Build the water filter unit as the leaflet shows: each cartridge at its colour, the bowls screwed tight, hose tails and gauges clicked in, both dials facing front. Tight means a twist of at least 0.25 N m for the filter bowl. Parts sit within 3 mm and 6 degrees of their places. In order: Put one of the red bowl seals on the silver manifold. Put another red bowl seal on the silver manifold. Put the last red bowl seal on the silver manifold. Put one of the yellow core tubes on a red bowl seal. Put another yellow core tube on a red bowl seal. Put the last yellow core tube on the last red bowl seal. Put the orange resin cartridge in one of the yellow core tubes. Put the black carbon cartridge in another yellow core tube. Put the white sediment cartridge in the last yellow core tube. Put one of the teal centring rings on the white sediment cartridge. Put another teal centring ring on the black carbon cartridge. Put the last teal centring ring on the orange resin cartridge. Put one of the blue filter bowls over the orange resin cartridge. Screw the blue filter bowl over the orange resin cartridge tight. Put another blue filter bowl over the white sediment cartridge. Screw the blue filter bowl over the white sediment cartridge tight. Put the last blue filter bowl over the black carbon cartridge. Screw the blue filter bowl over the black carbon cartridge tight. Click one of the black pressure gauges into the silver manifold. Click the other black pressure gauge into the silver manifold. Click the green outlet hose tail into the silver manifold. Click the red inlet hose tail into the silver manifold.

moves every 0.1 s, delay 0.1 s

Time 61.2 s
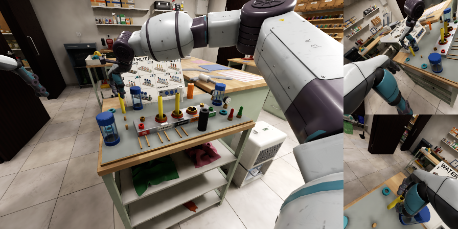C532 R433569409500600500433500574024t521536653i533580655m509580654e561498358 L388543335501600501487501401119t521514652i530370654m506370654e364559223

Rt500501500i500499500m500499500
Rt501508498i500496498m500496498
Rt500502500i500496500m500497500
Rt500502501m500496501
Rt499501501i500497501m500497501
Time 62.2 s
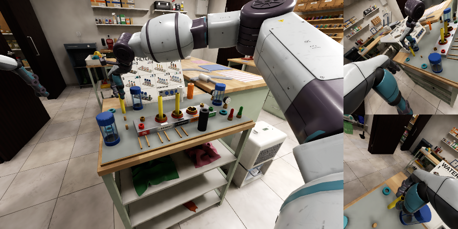C532 R433569409500600500433500574010t522541653i534572655m509572655e561498359 L388543335501600501487501401119t521514652i530370654m506370654e364559223

Rt501514496i499495498m500497497
Ri499494498
Ri499493498m500494498
R500494499t501512497i499492498
R500484499m499493498e502498499
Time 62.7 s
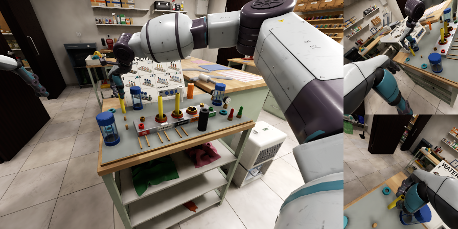C532 R433568409500600500433500574008t522543653i534572655m509572655e561497358 L388543335501600501487501401119t521514652i530370654m506370654e364559223

R502477499i498492497m499494497
R506477499t501513496
R516481498
R530485497t501514496
R544488496
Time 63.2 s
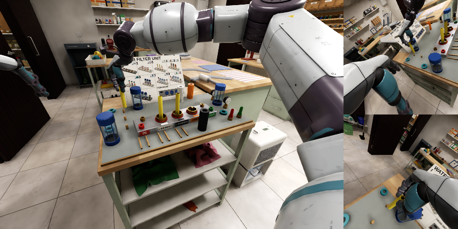C532 R442557408500600501433499574008t521543653i534572655m508571654e569495357 L388543335501600501487501401119t521514652i530370654m506370654e364559223

R552490495
R555491494
R555492493
R555493493e551519489
R555493494e550523488
